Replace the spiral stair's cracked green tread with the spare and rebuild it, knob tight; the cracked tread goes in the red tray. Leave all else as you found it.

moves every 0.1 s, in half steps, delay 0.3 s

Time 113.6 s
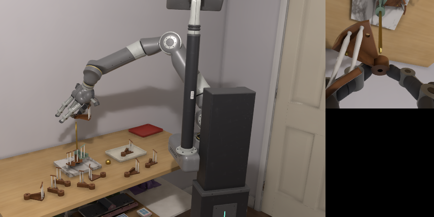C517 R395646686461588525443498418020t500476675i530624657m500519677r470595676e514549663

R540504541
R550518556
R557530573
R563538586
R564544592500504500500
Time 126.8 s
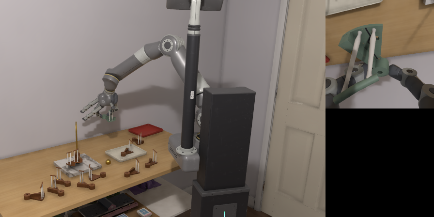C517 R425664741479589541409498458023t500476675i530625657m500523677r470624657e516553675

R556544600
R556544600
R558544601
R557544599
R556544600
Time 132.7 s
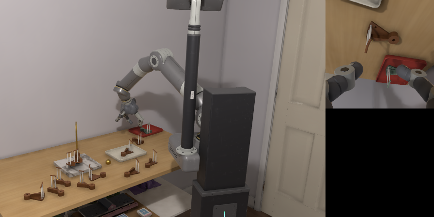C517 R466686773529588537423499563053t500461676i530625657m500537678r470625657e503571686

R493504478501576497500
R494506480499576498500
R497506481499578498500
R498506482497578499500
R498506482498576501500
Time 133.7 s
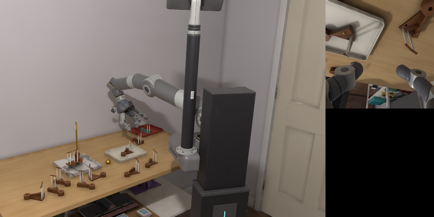C517 R463688760540588474555499583053t500461676i530625657m500537678r470625657e494608701

R500504476498576501500
R501504473498576501500
R500506471500576500500
R500504468500576500500
R499504462501576502500
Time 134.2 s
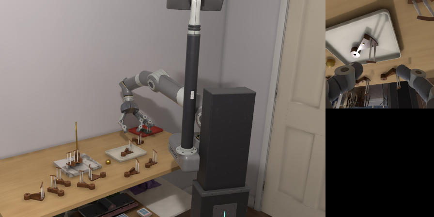C517 R462690753512587452597500525053t500461676i530625657m500537678r470625657e501602705

R498506458501576502500
R498508451500574500500
R496512445500568500500
R496512447500554500500
R497508456500538500500
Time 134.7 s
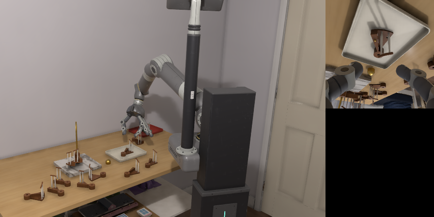C517 R461692743477587456588500453053t500461676i530625657m500537678r470625657e504581696

R498506475500520500500
hold
hold
hold
R496510493t500502500m500498500
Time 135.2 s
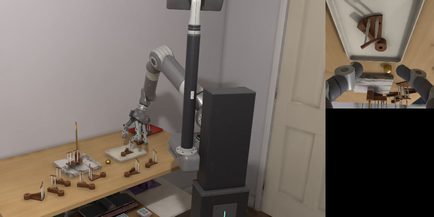C517 R460694732462587468564500423053t500461676i530625657m500537678r470625657e503568683

R487526487t500505500m500495500
R477546480
R474558476500498500500t500505500m500495500
R478564479t500505500m500495500
R483564485t500505500m500495500
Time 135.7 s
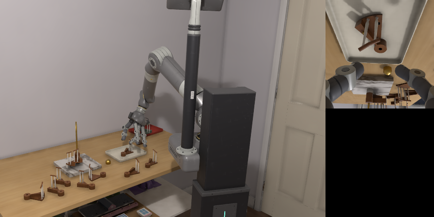C517 R458698731462587468565500424048t500463676i530625657m500534678r470625657e502570683

R492552491500500500500t500505500m500495500
R498534497t500505500m500495500
R501516502t500505500m500495500
Rt500505500m500495500
Rt500505500m500495500
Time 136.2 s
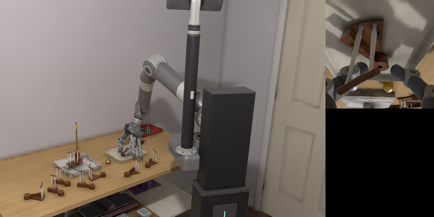C517 R453714726463587467566499425034t500470676i530625657m500527678r470625657e496579686

Rt500503499m500495498
Rt500512496i500497503m500481493r500494505
Rt500520492i500493506m500469486r500493506
Rt500523491i500491508m500466484r500492506
R500496500t500523490i500492506m500467484r500492506
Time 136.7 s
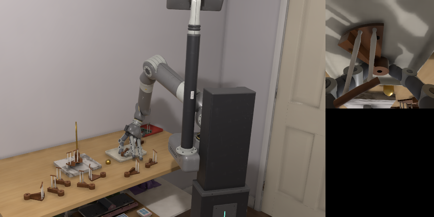C517 R453715727462587467566500425026t500474676i530625657m500523678r470625657e496581687

R500480500t500516494i500492506m500483492r500492506
R499458498500496500500i500493505r500492505
R498450497500490500500t500496504i500514489m500509508r500511491
R497472499t500497504m500508507
R498494501500496500500t500499503m500506506
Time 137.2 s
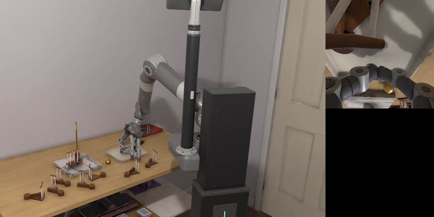C517 R453712727462587467566500425000t500486672i530610669m500504671r470612666e496579686

Rt500502501m500499502
Rt500504500m500496500
R502496499t500495500i500503497m500508500
R500484500t500485500m500518500
R500466500t500477500m500526500
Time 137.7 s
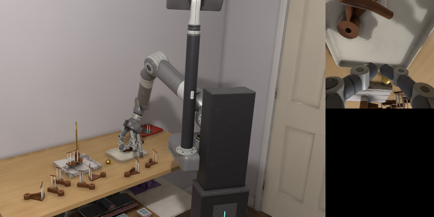C517 R453707726464587466569500428001t500485676i530623659m500510678r470624657e497576684

R501444502t500480500m500521500
R505432511502500499500
R517428536502500496500
R530438562506500494500
R538466585507500493500
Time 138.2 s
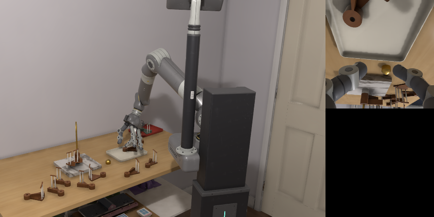C517 R453698727464587466569501428045t500465676i530622659m500534678r470624657e499571682

R542490590506498491500
R540500584506500491500
R533502570507500493500
R524500549
R515502533503500498500
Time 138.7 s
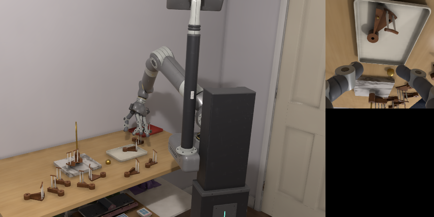C517 R462687746470591471570500428052t500461676i530622659m500537678r470624657e504570685

R507502517
hold
hold
R497506488498510501500
R492514477496524505500
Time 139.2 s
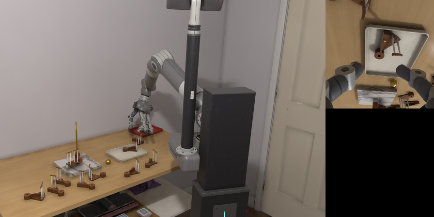C517 R467688757473592473570500428052t500461676i530622659m500537678r470624657e505574691

R489520466493546512500
R489522462491562516500
R491520465493552512500
R493516471497532507500
R496508483499514503500
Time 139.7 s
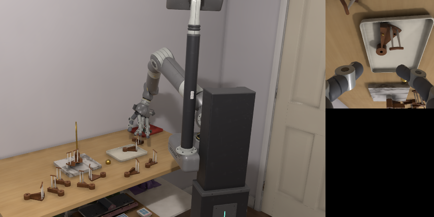C517 R464691751461589478549500413052t500461676i530622659m500537678r470624657e504572688

R499502496
R500500500
hold
hold
hold
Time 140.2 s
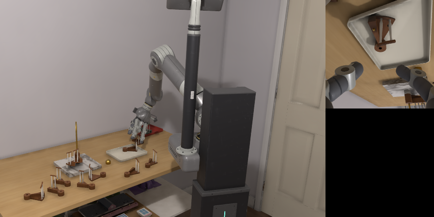C517 R463694746453587486529500404052t500461676i530622659m500537678r470624657e504567683

R492510498499500503500t500505500i500503497m500495500
R482526495
R472546490t500505500m500495500
R465558487t500505500i500503497m500495500
R469566490t500505500m500495500
R481566493501500502500t500505500m500495500
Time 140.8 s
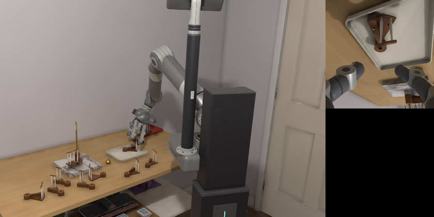C517 R461696746452587485530500404046t500464676i530622660m500534678r470624657e503569684

R491550497t500505500m500495500e482536512
R497532499t500505500m500495500
R502516499t500505500m500495500
R503506501500500500500t500505500m500495500
Rt500505500m500495500
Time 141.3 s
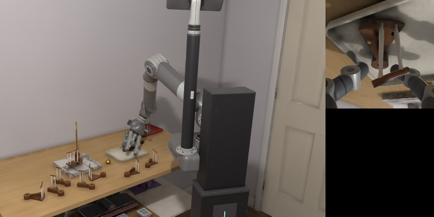C517 R454713744452586485530500405033t500471676i530621660m500527678r470624657e497580688

R500500500t500504499m500493498r500499501
Rt500512495i500499500m500480492r500497503
Rt500521491i500496504m500468484r500494505
Rt500523490i500493506m500465483r500492506
Ri500492506m500465483r500492506
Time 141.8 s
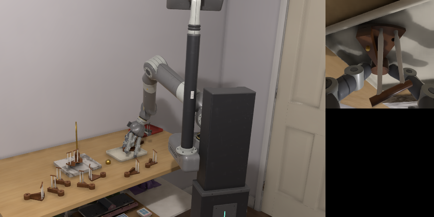C517 R454715743452586485530500405024t500475676i530622660m500523679r470624657e496582689

R500490500i500491506r500492506
R500474500t500522491i500493505r500492505
R500458500i500492505r500492505
R500448500i500492505r500492505
R500454500r500493504
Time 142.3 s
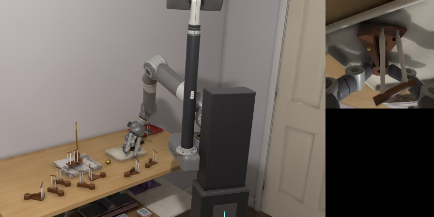C517 R454714743452586485530500405021t500477675i530613667m500521678r470614665e496581688

R500468500i500495503r500493504
R500484500r500493504
hold
Rr500494503
hold
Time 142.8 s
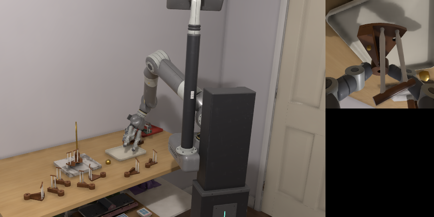C517 R454703743452586485530500405021t500477675i530603673m500521678r470603672e499574684

R501496502500498500500
R509480503500490500500
R515458504500480500500
R514434500500466500500
R508416494500452500500
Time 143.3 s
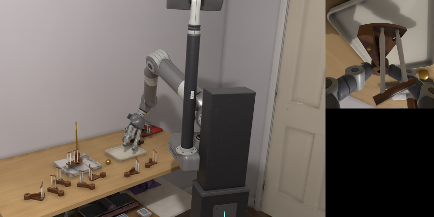C517 R454702743452586485531500405021t500477675i530601674m500521678r470595676e499573684

R495412486498440501500
R485418481497432499500
R477430477499426498500
R472438476499424498500
R469446472497424499500
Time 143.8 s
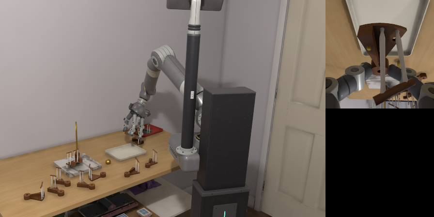C517 R457684742460586469563501422021t500477675i530601674m500521678r470595676e506568685

R469454475497422499500
R469462475497422499500
R468466474497422499500
R468468474497422499500
R470470474499424498500
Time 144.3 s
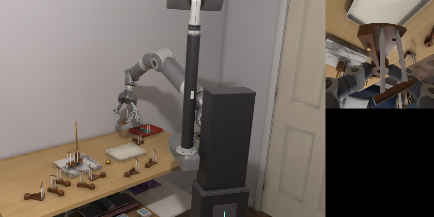C517 R450668735491587451598500482021t500477675i530601674m500521678r470595676e504573690

R470472474499424498500
R469474472497422499500
R471476471497422499500
R470478470499422498500
R471478469499422498500
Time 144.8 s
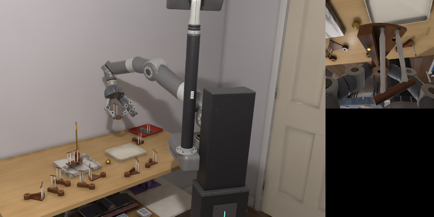C517 R443658729527586457586499552021t500477675i530601674m500521678r470595676e495586690

R473478470499422498500
R474478472500422500500
R475478471502424499500
R475478471502424499500
R474478472500424500500
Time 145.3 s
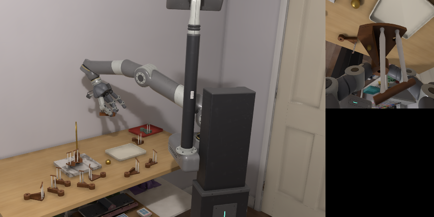C517 R436652722549586486528500596021t500477675i530601674m500521678r470595676e485590679

R473478470501424502500
R474478469501424502500
R473478467501424502500
R473480470501424502500
R471480469501424502500
